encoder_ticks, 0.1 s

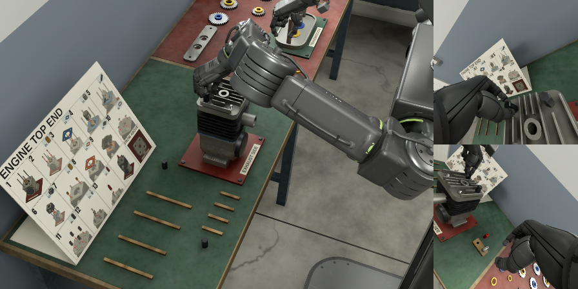R joints 127 82 -124 128 75 -58 36, 455 -289 1072, 0 0 -100, 97 26 0, 15, tips 13 20 104, 13 59 105, 5 36 62, -8 34 55, -18 33 50. L joints 113 3 -121 88 78 -75 113, 566 -16 1039, 3 2 -100, -90 -44 -3, 3, tips 12 -28 105, 14 -50 106, 6 -38 58, -8 -35 52, -18 -34 47. Torso joints 761. Base. Camera 150 930 1954, 26 -63 -73, -92 -38 1
3499,2976,639,3507,2903,1388,2460,15,13,20,104,13,59,105,5,36,62,-8,34,55,-18,33,50,3338,2077,673,3044,2931,1198,3329,3,12,-28,105,14,-50,106,6,-38,58,-8,-35,52,-18,-34,47,761,0,0,2048

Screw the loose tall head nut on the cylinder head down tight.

3499,2976,639,3507,2903,1388,2461,14,12,20,104,12,58,105,5,37,62,-8,34,55,-18,33,50,3339,2078,672,3046,2930,1198,3330,0,11,-42,101,16,-37,101,6,-38,57,-8,-35,51,-18,-34,47,761,0,0,2048
